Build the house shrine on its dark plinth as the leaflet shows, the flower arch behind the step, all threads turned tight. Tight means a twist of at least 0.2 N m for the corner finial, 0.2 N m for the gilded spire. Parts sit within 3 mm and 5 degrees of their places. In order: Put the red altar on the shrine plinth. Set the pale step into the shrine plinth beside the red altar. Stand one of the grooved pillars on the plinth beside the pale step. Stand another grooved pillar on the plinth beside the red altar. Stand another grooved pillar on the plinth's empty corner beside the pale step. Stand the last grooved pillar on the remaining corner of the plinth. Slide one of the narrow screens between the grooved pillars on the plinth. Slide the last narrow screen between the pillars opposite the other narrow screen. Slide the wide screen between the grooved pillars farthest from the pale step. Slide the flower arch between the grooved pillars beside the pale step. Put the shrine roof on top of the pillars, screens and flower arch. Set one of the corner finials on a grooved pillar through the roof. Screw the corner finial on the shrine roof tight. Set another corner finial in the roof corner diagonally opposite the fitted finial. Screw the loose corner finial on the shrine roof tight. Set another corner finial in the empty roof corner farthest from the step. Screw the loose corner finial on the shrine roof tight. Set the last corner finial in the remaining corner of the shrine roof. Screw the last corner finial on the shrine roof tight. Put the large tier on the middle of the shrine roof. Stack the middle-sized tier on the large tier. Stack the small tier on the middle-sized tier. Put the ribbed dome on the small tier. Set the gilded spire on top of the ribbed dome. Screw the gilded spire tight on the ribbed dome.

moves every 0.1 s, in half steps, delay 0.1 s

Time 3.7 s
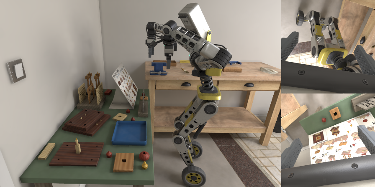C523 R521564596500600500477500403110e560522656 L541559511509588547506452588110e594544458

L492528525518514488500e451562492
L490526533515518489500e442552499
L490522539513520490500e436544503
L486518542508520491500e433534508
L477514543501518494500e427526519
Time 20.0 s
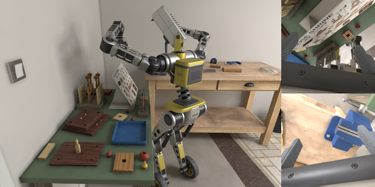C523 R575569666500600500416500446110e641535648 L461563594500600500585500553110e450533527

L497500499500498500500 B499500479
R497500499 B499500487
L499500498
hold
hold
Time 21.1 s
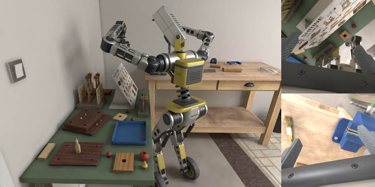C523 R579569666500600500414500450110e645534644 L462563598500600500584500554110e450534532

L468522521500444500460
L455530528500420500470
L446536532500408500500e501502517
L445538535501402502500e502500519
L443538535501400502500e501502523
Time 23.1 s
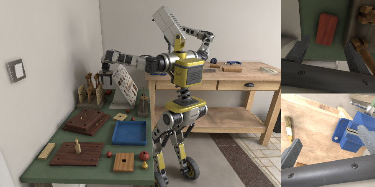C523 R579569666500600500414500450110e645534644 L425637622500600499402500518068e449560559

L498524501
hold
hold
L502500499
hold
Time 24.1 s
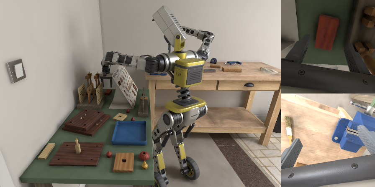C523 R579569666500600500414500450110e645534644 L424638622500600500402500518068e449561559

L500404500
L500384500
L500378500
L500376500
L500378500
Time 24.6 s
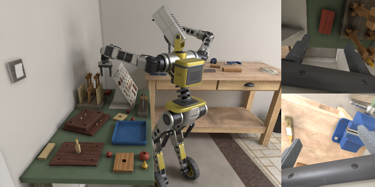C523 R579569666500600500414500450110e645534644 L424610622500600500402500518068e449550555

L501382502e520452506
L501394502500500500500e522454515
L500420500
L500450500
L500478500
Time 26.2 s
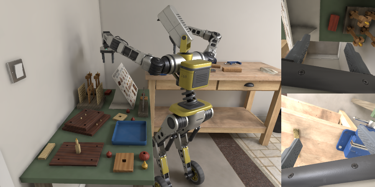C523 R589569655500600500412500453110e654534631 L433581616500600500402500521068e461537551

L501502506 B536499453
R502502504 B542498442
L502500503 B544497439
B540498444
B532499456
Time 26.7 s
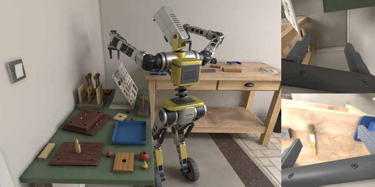C523 R605569670500600500404500471110e664534634 L444582664500600500408500540068e458537594

B519499473
L498498494
R499498496
hold
R498500501
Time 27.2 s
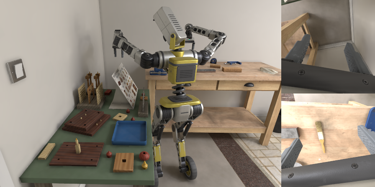C523 R609569673500600500403500476110e666534634 L448582674500600500410500544068e459537604

hold
L500500500
hold
hold
L493500485500498500500
L484500462500494500500
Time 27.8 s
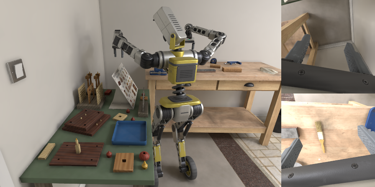C523 R609569673500600500403500476110e666534634 L448582674500600500410500544068e458537602

L468500430500488500500
L458506405500484500500
L453526393500482500500
L455550395500484500500
L460576408499486498500
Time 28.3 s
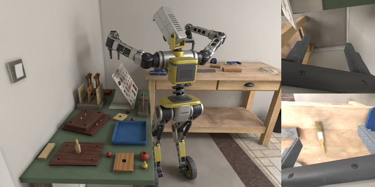C523 R609569673500600500403500476110e666534634 L438586651499600501405499532068e443541577

L467596419499488498500
L469604425500488500500
L469606427500488500500
L471606430499488498500
L473608436497490500500
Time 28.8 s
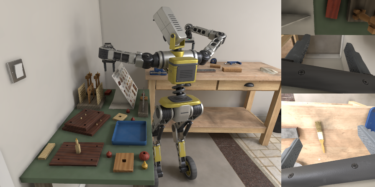C523 R609569673500600500403500476110e666534634 L429612630500600501402500521068e437557557

L481612456498494501500
L491610476e497528490
L495586491500498500500e497518505
L499554498e498510510
L501524502e499504506
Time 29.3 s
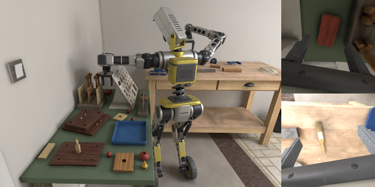C523 R609569673500600500403500476110e666534634 L426638622500600499401500517068e437563554

L500508500
hold
hold
L500510500
L502524499
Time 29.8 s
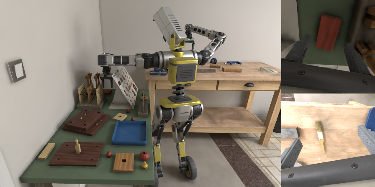C523 R609569673500600500403500476110e666535634 L426640622500600500401500517068e437564554

L503542500500502500500
L501554502
L500548500
L500532500
L500516500
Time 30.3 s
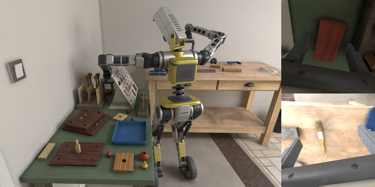C523 R609569673500600500403500476110e666535634 L426652622500600500402500518068e436565558

hold
hold
hold
L500498500500500500460
L500500500500500500460
L500500500500500500460
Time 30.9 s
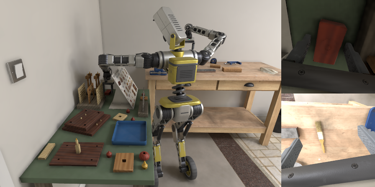C523 R609569673500600500403500476110e666535634 L426653622500600500402500518050e436565559

L500500500500500500490
L500500500500500500490
L500500500500500500490
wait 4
L500482500
L500458500
L500422500
L501394502
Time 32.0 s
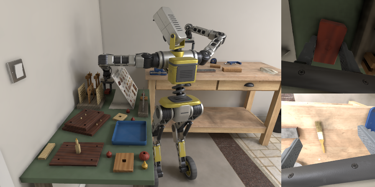C523 R609569673500600500403500476110e666535634 L426647622500600500402500518043e437564555

L500376500
L500370500
L500372500
L500382500
L500410500
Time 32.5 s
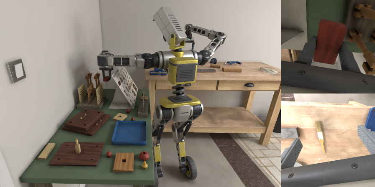C523 R609569673500600500403500476110e666535634 L426614622500600500402500518043e437562551

L501442502
L501474502
hold
hold
B499500501
B495500505
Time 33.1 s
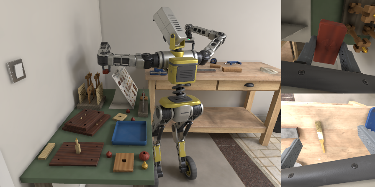C523 R609569673500600500403500476110e666534634 L426603622500600500402500518043e437561552

B487500513
B477499524
L499498496 B468499534
R499498498 L499498496 B459499542
B452498549
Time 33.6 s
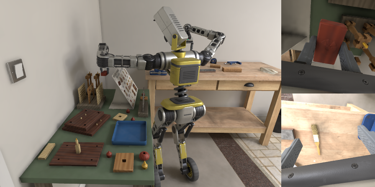C523 R603569665500600500405500468110e662534630 L425603600500600500400500510043e442561526

B445497557
L501498497 B440496563
B436496567
R499500498 L501498497500498500500 B433496570
B431496572
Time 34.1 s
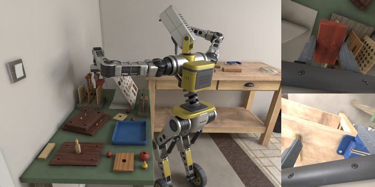C523 R590569644500600500414500450110e656534623 L429603544500600500401500489043e459561479

B430495573
B431495572
B434495569
B438496565
B443497561
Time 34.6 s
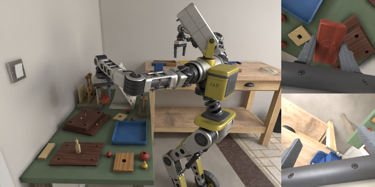C523 R580569609500600500432500427110e649534607 L455603466500600500408500460043e507561409

B448498555
R500500502 L498500502 B455498547
B463498538
B472499530
R500502502 B481500520
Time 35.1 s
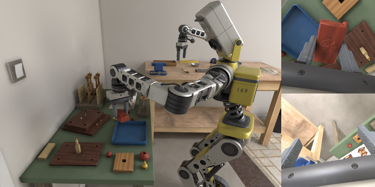C523 R579569589500600500445500416110e647534599 L480603427500600500416500445043e535561383

L498502502 B490500510
R500502502 L498502504500502500500 B500500505
R500502504 B511500509
L498500502 B523501519
B533501529
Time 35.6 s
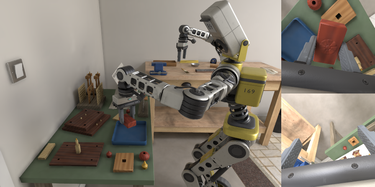C523 R577569585500600500450500414110e645535598 L486603418500600500418500442043e543561377

R496500500 B542501537
L500500500 B550502544
B558503550
L498502498 B563503554
B566503557
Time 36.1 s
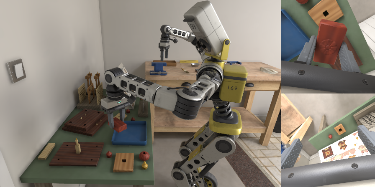C523 R541569586500600500462500407110e605534609 L474603409500600500428500431043e537561376

L501500498500498500500 B567504558
B567504558
R499500497 B565504556
B561503553
B555502548
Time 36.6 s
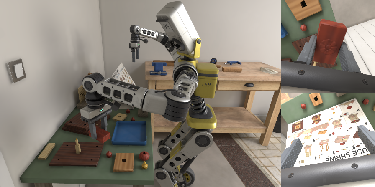C523 R486569579500600500483500401110e544534616 L459603391500600500445500417043e528561373

B548502542
B539502534
L502500501 B529501526
R503498502 L501498503 B519500517
hold
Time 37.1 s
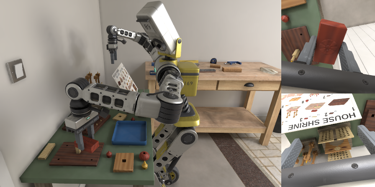C523 R449569567501600500498500400110e500534612 L451603377500600500458500409043e522561370

R503500502 L499498502
hold
hold
hold
hold
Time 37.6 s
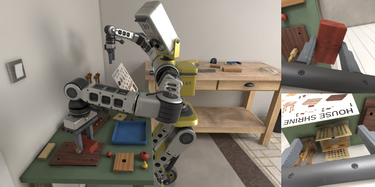C523 R448569567500600500499500400110e500535612 L451603377500600500459500409043e522561370

hold
L493504517500506500500
L485508538500514500500
L474516570500524500500
L466522599500532500500
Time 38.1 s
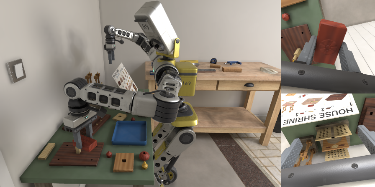C523 R448569567500600500499500400110e500535612 L448605385500600500450500413043e518560371

L460526614500540500500
L456528619500542500500
L456528623502542501500e420480536
L456528623502542501500e416480545
L457528622502542501500e415486553
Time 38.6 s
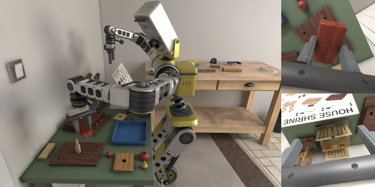C523 R448569567500600500499500400110e500535612 L436612417500600500421500438043e497555379

L457528622502542501500
L455528621500542500500
L455528621500542500500
L454528622502542501500
L455528621502542501500
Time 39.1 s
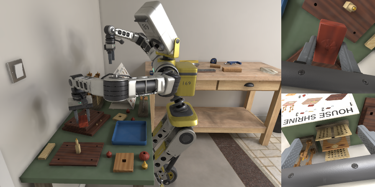C523 R448569567500600500499500400110e500535612 L425620450500600500404500473043e475556399

L455528621502542501500e438510603
L455528621502542501500e445516611
L455526621499542502500
L455528621499540502500
L457528615502538501500
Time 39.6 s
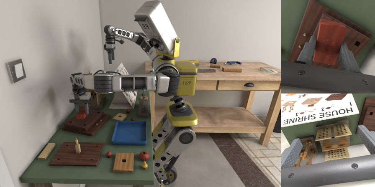C523 R448569567500600500499500400110e500534612 L413628483501600500401501512043e461562431

L461530602502536501500
L474532567500524503500
L488534531500512503500
L492520504
L497508498
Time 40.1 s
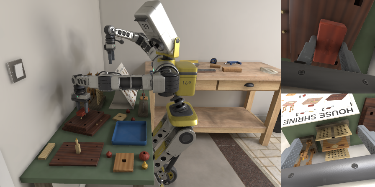C523 R448569567500600500499500400110e500534612 L407636498500600501405500531043e460569451

hold
hold
L498510499
L499522502498500499500
L500530503
L500528500
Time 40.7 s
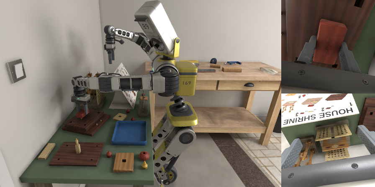C523 R448569567500600500499500400110e500534612 L407639498500600500405500531043e461571453

L500516500
hold
hold
L500502500500500500517
hold
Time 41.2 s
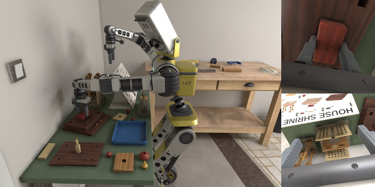C523 R448569567500600500499500400110e500534612 L407642498500600500405500531046e461572453

hold
hold
L500500500
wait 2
L500484500
L502466497
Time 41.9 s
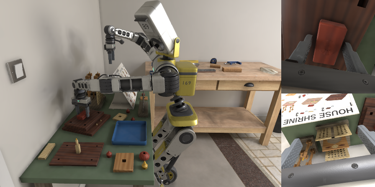C523 R448569567500600500499500400110e500534612 L407641498500600500405500531060e461572453

L509440484
L519420470
L535420444
L550432423
L556438412
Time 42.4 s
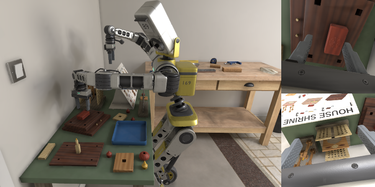C523 R448569567500600500499500400110e500534612 L414623487499600500405500531060e461560433

L557438410
L559438412e541456399
L559440412
L560440410
L559438412
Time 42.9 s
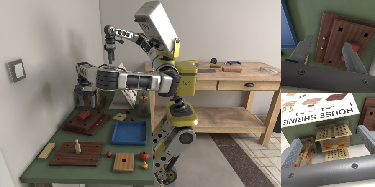C523 R448569567500600500499500400110e500535612 L428608466499600500405499531060e469551410

L557438410
L559440412
L559440412
L559440412
L553442415
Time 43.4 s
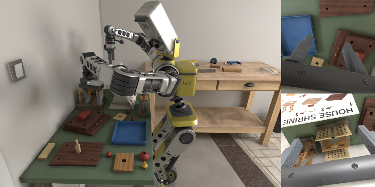C523 R448569567500600500499500400110e500535612 L446590440499600500405499531060e491547385

L550448423
L536460442e550498472
L523474465
L510488483
hold
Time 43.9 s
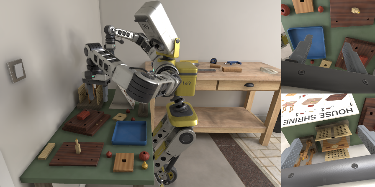C523 R448569567500600500499500400110e500535612 L454581427500600500405500531060e503547378

hold
hold
B499500501
B493500506
B483500517
B470499531
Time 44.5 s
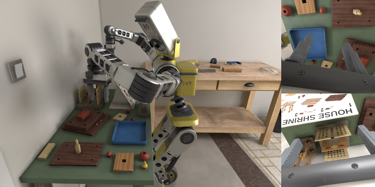C523 R449569566500600500500500400110e500535612 L456581426501600500404500530060e504547378

R504498498 B459498543
L504498498 B449498552
R501498498 B442497559
L504500498500498500500 B438497564
B436496567
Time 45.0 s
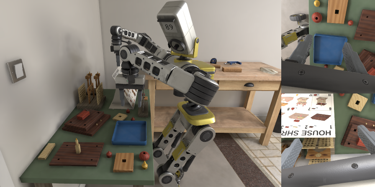C523 R466569546500600500521500402110e507534602 L503581411500600500400500509060e561547374

B436496567
R500502500 B438496564
B443497558
B451497551
L497500502 B461498541
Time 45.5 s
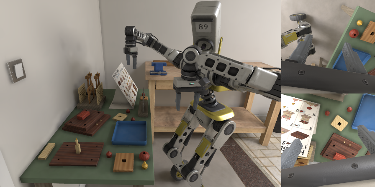C523 R488569531500600500541500409110e514534594 L552581406500600500401500487060e611547381

R496502502 B472499530
L496500500 B484500517
B496500508
R496502502 L496502500500502500500 B509500511
L496502500 B523501523
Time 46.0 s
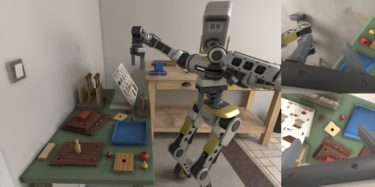C523 R494569525500600500549500413110e517535590 L569581407500600500402500479060e635547388

R498500496 L498502496500500500500 B535501537
B545502550
R499500496 B553503560
B559504566
L501502498 B563504570
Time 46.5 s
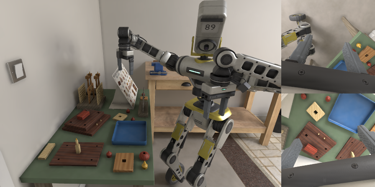C523 R476569493500600500562500422110e492535565 L569581389500600500407500463060e637547382

B564504571
R500500498 B562504569
B557504563
B550503555
B540502545
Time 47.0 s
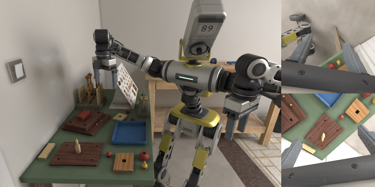C523 R459569434500600501581500442110e452534503 L577581359500600500420500440060e645547371

R502500504 L500498502 B529501533
B517500520
R500498504
R500498506 L498498504
hold
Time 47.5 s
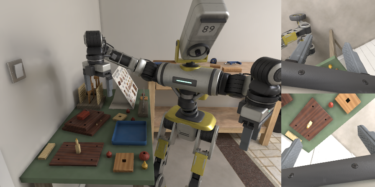C523 R457569421500600500585500447110e446535489 L580581353500600500425500434060e647547369

R500500500
hold
hold
L500500500
hold
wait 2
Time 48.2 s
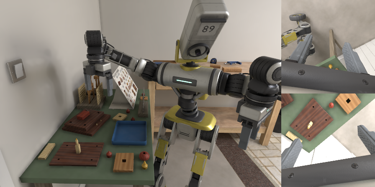C523 R457569421500600500585500447110e445535489 L580581353500600500424500434060e647547369

R488512501498504500500
R470526502498510502464
R444550504496520504500
R423568504494530506500
R409580505494534506500
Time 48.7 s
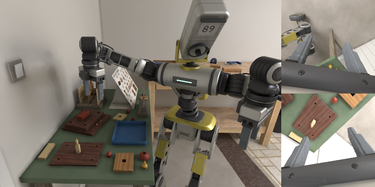C523 R446579421498600497577500436074e443541493 L580581353500600500424500434060e647547369

R403584505494536506500
R401586505493536508500e493532517
R401586507493536510500e495524512
R401584507495536510500e494526502
R401584507495536510500e493528491
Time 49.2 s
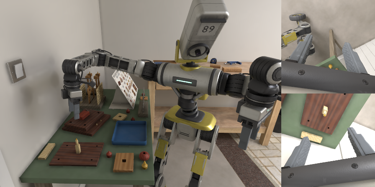C523 R423600423491599494554500416074e441548497 L580581353500600500424500434060e647547369

R401586507495536510500e493526485
R401586507495536510500e494524475
R401584505495536512500
R401584505497536512500
R403580505497534510500
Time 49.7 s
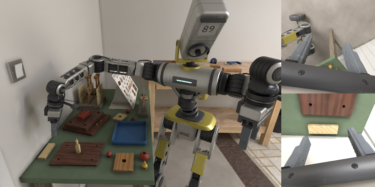C523 R394625425480598497520501402074e439557488 L580581353500600500425500434060e647547369

R411574505497532510500
R436556503497524508500
R460534501500514506500
R482514499500506504500
R494504498
